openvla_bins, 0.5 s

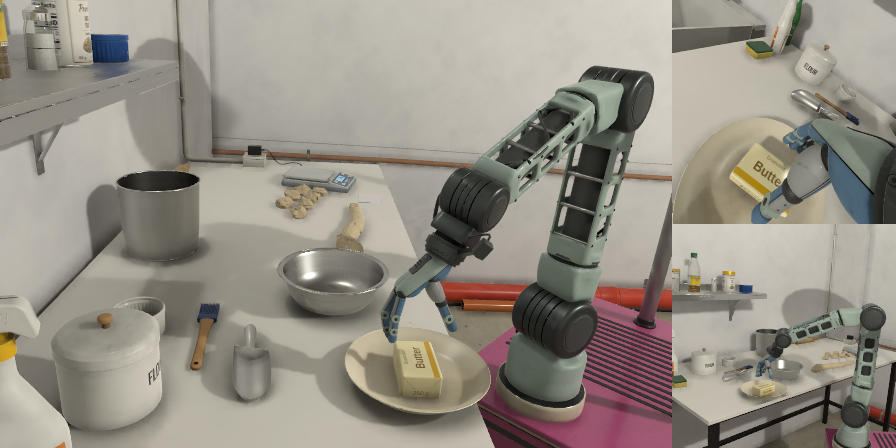R 132 164 849, 14 97 18, -99 15 -2, 81, tips 13 -7 104, 18 86 105, 3 86 105, -10 86 102, -23 83 88. Camera 1392, 5 -94 -34

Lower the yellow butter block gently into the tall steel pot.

125 163 140 127 128 129 255 128 128 128 128 128 128 128 128 128 128 128 128 128 128 128
